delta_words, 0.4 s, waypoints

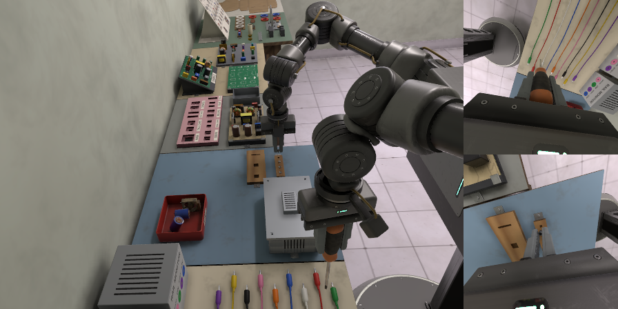R 90 731 962, 0 100 0, 100 0 -4, 8. L 125 510 386, 0 100 0, -99 0 -14, 29. Camera 782, -6 61 79, 100 10 0

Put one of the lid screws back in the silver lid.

R right 4 up 52 near 29 tipaway 0 close 8 L right 0 tipaway 0 close 29
